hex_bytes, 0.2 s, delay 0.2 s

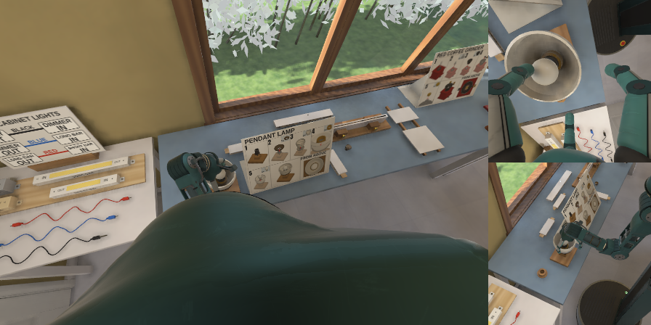R -126 707 292, 0 100 0, -57 0 -82, 122, tips 0 -70 153, 61 35 153, -59 34 152. Base. Camera 1710, 0 89 46, 100 0 0

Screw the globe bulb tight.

7FA7557F47FB8036C83F580080C8007F47F98008257EE800800800800
